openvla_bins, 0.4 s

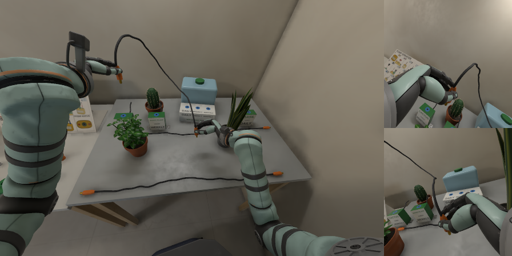R 22 4 519, -91 17 38, 17 -70 70, 8, tips 13 27 104, 21 49 106, 3 48 105. L -211 -161 352, 46 -28 84, 82 50 -28, 8, tips 14 -29 104, 20 -50 106, 4 -49 105. Base. Head -16 34. Camera 517, 6 -69 -73

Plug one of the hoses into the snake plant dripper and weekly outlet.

120 84 156 139 156 163 0 128 128 128 128 128 128 128 128 128 171 106 181 142 108 109 0 128 128 128 128 128 128 128 128 128 128 128 128 128 128
